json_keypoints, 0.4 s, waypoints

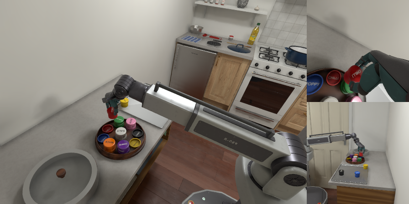R 758 -224 996, 0 0 -100, 70 -71 0, 47, tips 15 15 122, 24 78 123, 6 77 123, -8 29 64, -17 31 56. Camera 508 419 1565, 5 -80 -60, -99 -13 9
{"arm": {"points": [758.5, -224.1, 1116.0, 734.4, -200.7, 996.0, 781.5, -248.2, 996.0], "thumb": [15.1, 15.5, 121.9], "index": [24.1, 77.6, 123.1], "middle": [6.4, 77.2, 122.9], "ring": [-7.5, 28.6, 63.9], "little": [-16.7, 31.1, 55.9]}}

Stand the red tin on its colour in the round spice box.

{"arm": {"points": [779.3, -191.2, 1073.2, 760.9, -172.4, 953.2, 797.6, -210.2, 953.2], "thumb": [16.9, 38.9, 116.0], "index": [22.6, 65.8, 121.9], "middle": [6.3, 63.2, 119.0], "ring": [-7.8, 28.3, 63.3], "little": [-16.1, 30.6, 57.1]}}
